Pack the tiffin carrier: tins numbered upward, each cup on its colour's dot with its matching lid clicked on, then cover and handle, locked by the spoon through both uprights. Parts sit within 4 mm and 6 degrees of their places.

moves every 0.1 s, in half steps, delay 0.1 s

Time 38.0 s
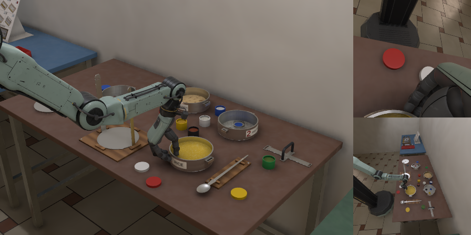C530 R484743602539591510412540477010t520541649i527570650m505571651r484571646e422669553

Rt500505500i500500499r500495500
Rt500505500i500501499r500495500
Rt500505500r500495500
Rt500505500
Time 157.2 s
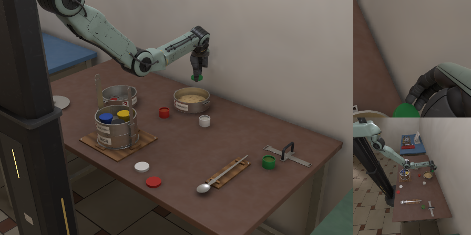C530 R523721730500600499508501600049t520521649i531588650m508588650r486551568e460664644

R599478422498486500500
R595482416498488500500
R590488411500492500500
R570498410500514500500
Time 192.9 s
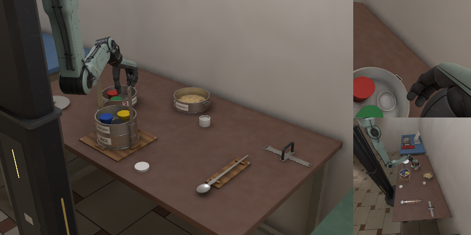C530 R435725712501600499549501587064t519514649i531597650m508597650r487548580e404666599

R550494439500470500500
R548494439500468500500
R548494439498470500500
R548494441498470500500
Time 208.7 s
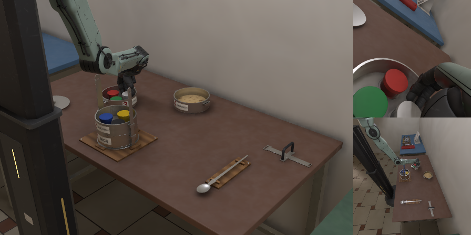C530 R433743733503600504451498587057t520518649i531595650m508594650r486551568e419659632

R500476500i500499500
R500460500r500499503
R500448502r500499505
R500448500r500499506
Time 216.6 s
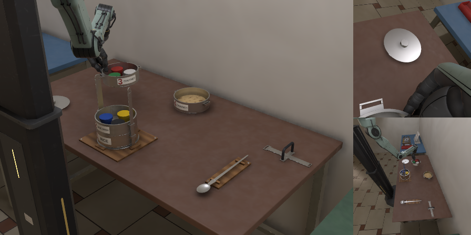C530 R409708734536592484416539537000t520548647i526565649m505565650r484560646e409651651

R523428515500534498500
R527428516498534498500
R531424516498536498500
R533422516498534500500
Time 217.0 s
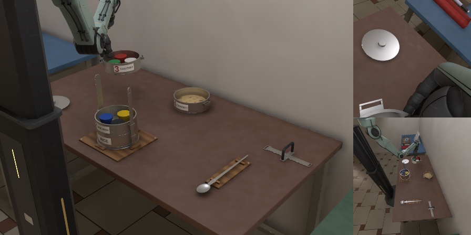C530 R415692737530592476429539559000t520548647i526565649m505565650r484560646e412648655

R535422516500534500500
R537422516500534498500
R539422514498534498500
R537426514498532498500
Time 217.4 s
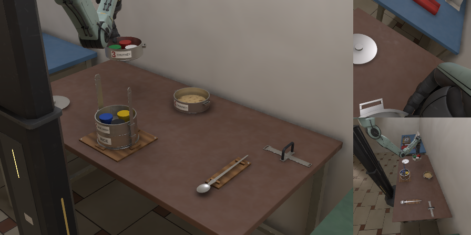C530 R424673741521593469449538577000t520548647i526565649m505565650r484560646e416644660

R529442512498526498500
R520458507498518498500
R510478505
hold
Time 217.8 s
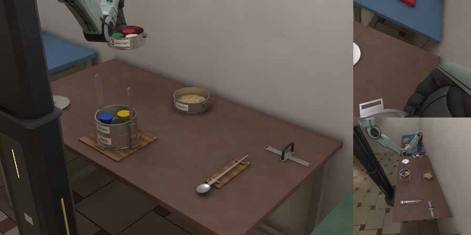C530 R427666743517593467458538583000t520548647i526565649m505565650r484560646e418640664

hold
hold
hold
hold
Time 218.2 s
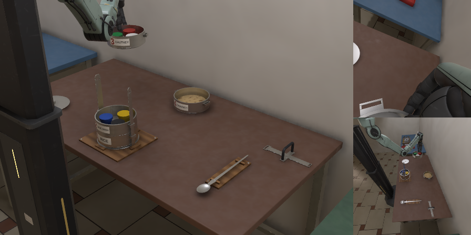C530 R427666743518593467458538582000t520548647i526565649m506565650r484560646e418640664

B498500498
R500498498496500500500 B491500493
B481500486
B472501479
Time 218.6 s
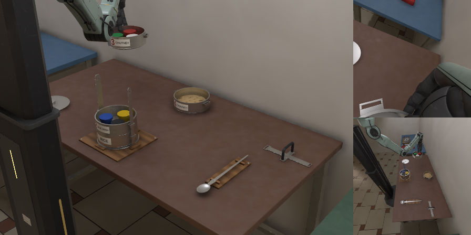C530 R429667738516592465460539583000t520548647i526565649m505565650r484560646e417640661

B464501473
R498492494 B456501469
B450502464
B445502459
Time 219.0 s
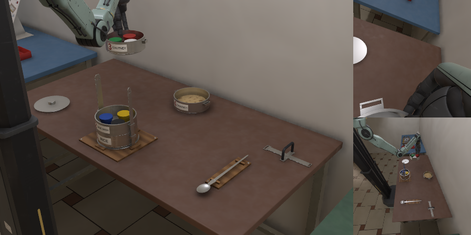C530 R431666717513592464469539587000t520548647i526565649m505565650r484560646e412640644

B442502458
B441502456
R498496498 B442502456
B444502458
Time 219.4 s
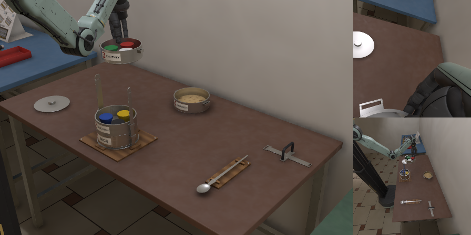C530 R430666695508592463480538590000t520548647i526565649m506565650r484560646e402640622

B447502460
B452502464
Ri500481491m501487493 B459501470
R500498502 B467501477
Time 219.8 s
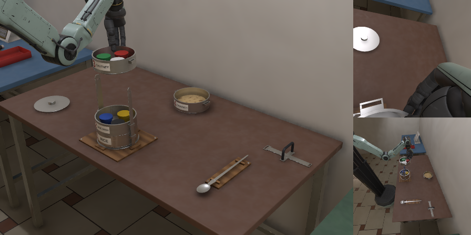C530 R427666673504592462491538592000t520548648i528564649m506565650r484560646e392640605

B476501482
R502500504 B485501489
Ri497483492
hold
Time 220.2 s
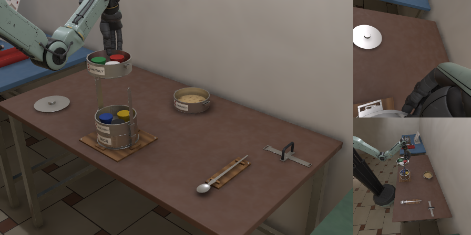C530 R426666668503592462493538592000t521547648i530564649m507565650r484560646e388640600

hold
hold
hold
R498498498 B500500500
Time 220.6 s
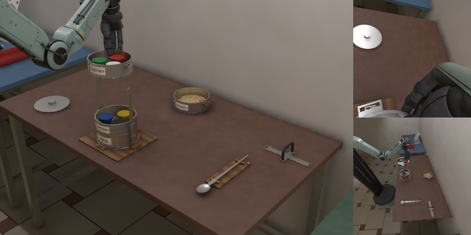C530 R426666668503592462493538592000t521547648i530564649m507566650r484560646e388640600

R504508498498506500500
R510518499498514500500
R512528499498516500500t505532485m500486493
R512532499498514500500
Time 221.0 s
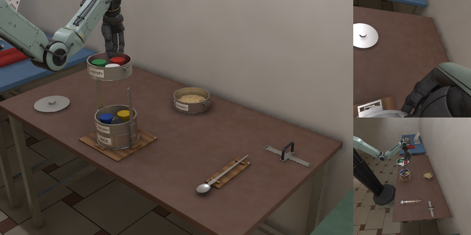C530 R428671668499592461502539592000t521547648i530564649m507566650r484560646e387641599

R506536498498506500500
R502538500500498498500
R500538500498494498500
R500532498498494500500
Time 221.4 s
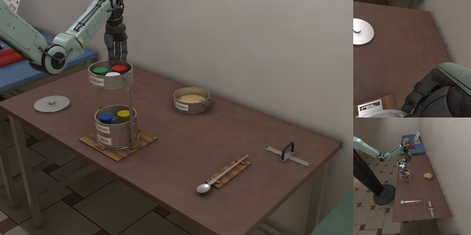C530 R429680668500592461501539592000t521547648i531564649m507565650r484560646e386643597

R500518500
hold
hold
hold
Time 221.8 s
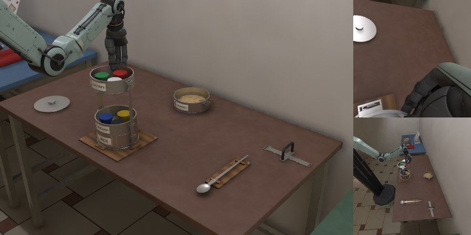C530 R429682668500592462500538592000t521547648i531564649m507565650r484560646e386643596

hold
hold
R502504500500504496500
R504512500502506494500
R502516498502504496500
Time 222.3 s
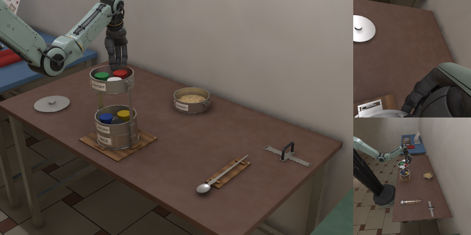C530 R429683669501593463503537593000t521547648i531564649m507565650r484560646e385645595

R500516498
R500516500
R500514502t506532484i496482492
R500506500
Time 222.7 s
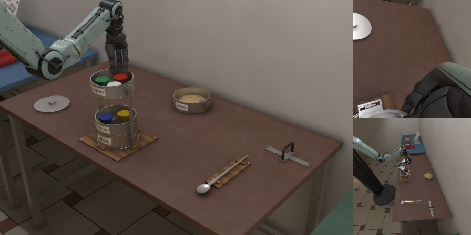C530 R430687669501593464504536593000t521547648i531564649m507565650r484560646e384646594

hold
hold
hold
R498522500
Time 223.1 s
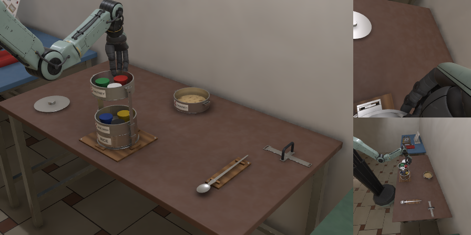C530 R430687669501593464504536593000t522547648i532563649m507565650r484560646e384646593

R498546500
R498568500
R500580500
R498578498
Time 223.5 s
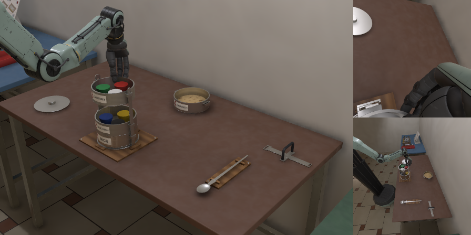C530 R429702669501593464504536593000t523547648i532563649m507565650r484560646e383647592

R500566498
R498548500
R498530500i494481491m499486492
R498512500
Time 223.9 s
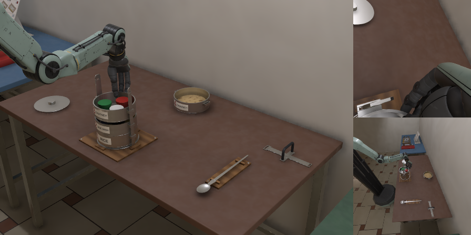C530 R429713669501593464504536593000t522547648i532563649m506565650r484560646e382648591

R500502498
hold
hold
R500502498500500500500t504526489i495485493m503490495
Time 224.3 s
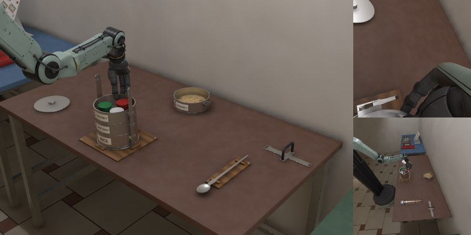C530 R429714669501593464504536593000t522547648i532563649m503564649r484560646e382648591

Rt501509497i498495498m501497499
Rt500499500i501500500m499500500
Ri501500500m499501500r500501500
Ri501501500r500502500
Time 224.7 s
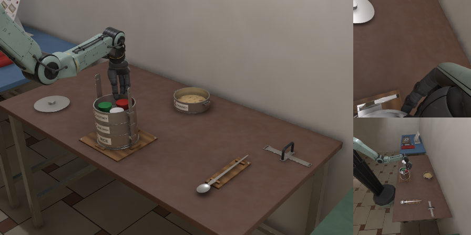C530 R429714669501594465504535594001t522544648i532564649m503565649r484560646e382648591

Rt500500499m500501500r500502500
Rt500498500i501503500m500503500r500504500
Rt499495500i500506500m500508500r500507500
Ri498508500m501509500r500509500
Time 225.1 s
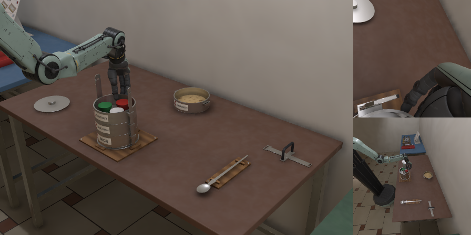C530 R429714668501593464504536593010t522541648i533569649m503571649r484567646e382648591

Rt498498501i497505501m502505501r500508500
R500496502t498498501i497503501m502502501r500506500
R500484502t499495500i497505500m501504500r500507500
R500470500500500502500t499492500i498507500m501507500r500509500
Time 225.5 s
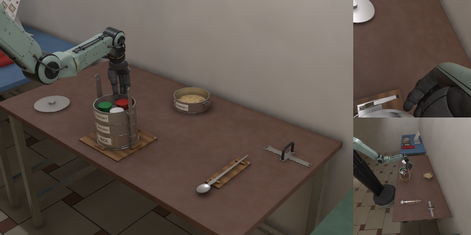C530 R429713669501593464504536593018t520538649i529574650m505575650r484575646e382648591

R500460498
R500456500500500502500i499503500
R500460500500500504500
R502468500
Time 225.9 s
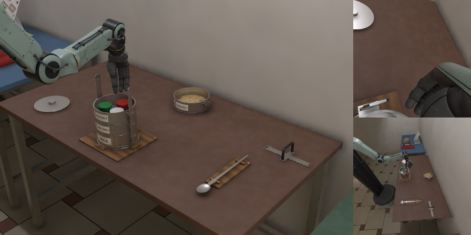C530 R429704668500593464503536593030t519532649i527580650m505581650r484582646e383647591

R502482500
R500494500
hold
hold
R504500504500490500500t500502500i500498500m500498500r500498500
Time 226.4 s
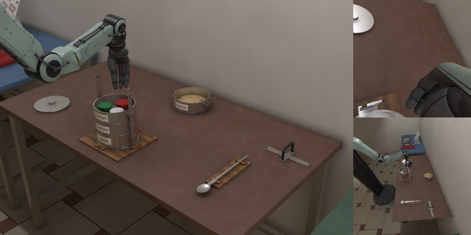C530 R429701668499593464503536593030t519532649i527580650m505581650r484582646e384647592

R506500506500480500500t501504500i500499500m500499500
R506500506500470500500t501508498i500497499m500498499
R504498506498464500500t500501500i500499500m500499500
R502496506498468500500t500498500
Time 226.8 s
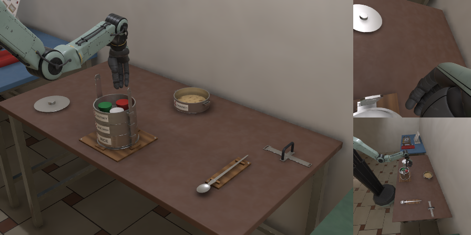C530 R431701670506593464486536592023t520537648i527578649m505579649r484580646e386644595

R500498504500476500500
R500498502500488500500
hold
hold
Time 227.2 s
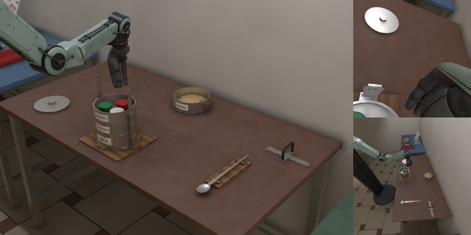C530 R431701671511593465473537589026t520534648i527578650m505579650r484580646e387643596

hold
B502500500
B509500502
B518500504
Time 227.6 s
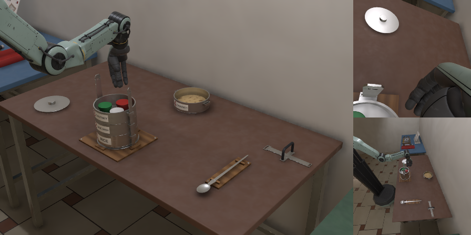C530 R432700671511593465473537589026t520534648i527578650m505579650r484580646e388643597

B527500505
B536500506
B544500508
B550500509
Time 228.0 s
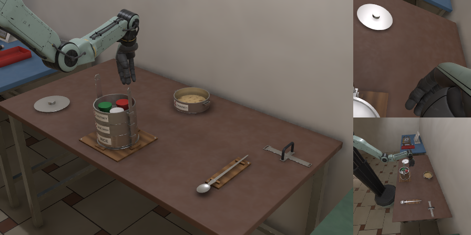C530 R445701682512593465471537588026t520534648i527578650m505579650r484580646e401643605

R502502500 B554501511
B557501512
B559501510
B559500510
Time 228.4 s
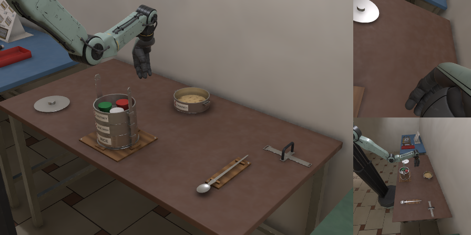C530 R460701696513593466468537587026t520534648i527578650m505579650r484580646e421643619

B558501511
B555501512
B550500509
B544500507
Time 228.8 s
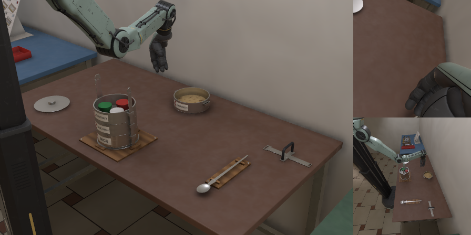C530 R477701711514593466465537586026t520534648i527578650m505579650r484580646e439643633

B537500508
B529500506
B520500504
B511500503
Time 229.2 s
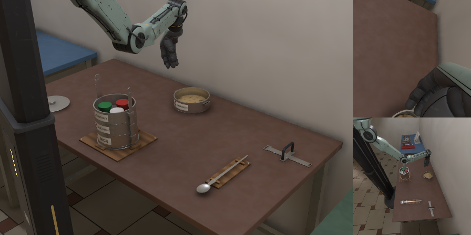C530 R486701720514593466464537586026t520534648i527578650m505579650r484580646e450643641

hold
hold
hold
hold
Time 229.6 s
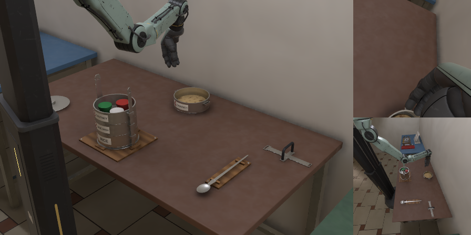C530 R486701720515593466464537586026t520534648i527578650m505579650r484580646e450643642

hold
hold
R500508500e500510500
R498524498e500526500
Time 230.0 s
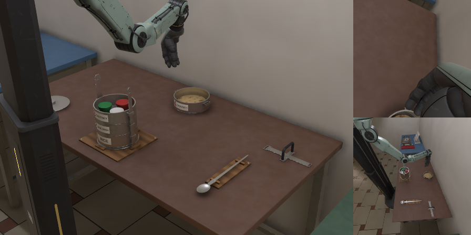C530 R486702720515593466464537586026t520534648i527578650m505579650r484580646e450643642

R498540498e500538500
R500550500e500540500
R502550502e500540500
R502542502e500540500
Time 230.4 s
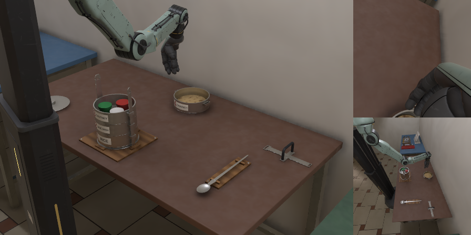C530 R486712720514593466464537586026t520534648i527578650m505579650r484580646e450652641

R500538500e500542500
R498534498e500542500
R500526498e500540500
R500512500
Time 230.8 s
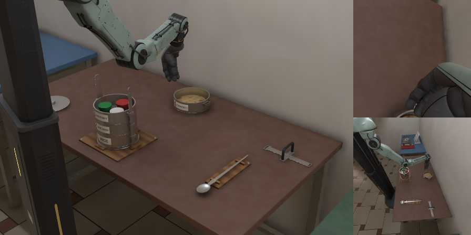C530 R486720720515593466464537586026t520534648i527578650m505579650r484580646e450661641

hold
hold
hold
hold
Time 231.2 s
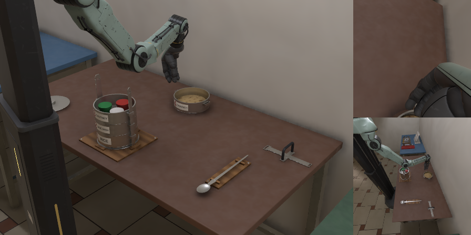C530 R486720720515593466464537586026t520534648i527578650m505579650r484580646e450662641

R500504498500488500500
R498508494500474500500
R495512490498458500500
R495516486498444498500
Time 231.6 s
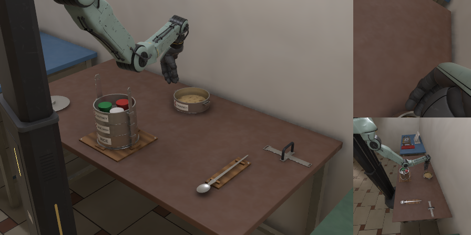C530 R485722719523593470444537574026t520534648i527578650m505579650r484580646e450661642

R495518484498436498500
R497520484498434500500
R499520486498434500500
R503518486498434498500
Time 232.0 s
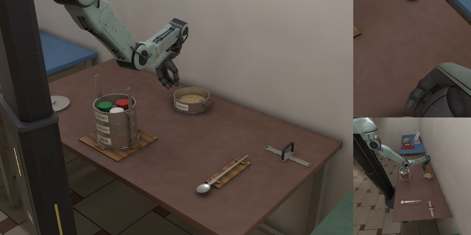C530 R485726716536592485415539536026t520534648i527578650m505579650r484580646e451660643

R505518486500432498500
R505518486500432498500
R507516486498438498500
R507514488498444498500
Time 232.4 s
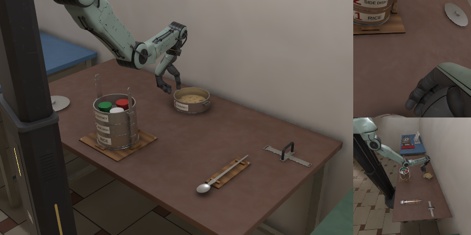C530 R487730714540592502408540497026t520534648i527578650m505579650r484580646e450660644

R504512492500458498500
R502510494500474500500
R502504496498486500500
hold
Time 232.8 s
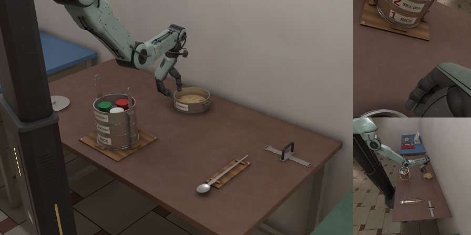C530 R488732713539591511412540475026t520534648i527578650m505579650r484580646e450660644

hold
R498514500
R498530500
R498538500
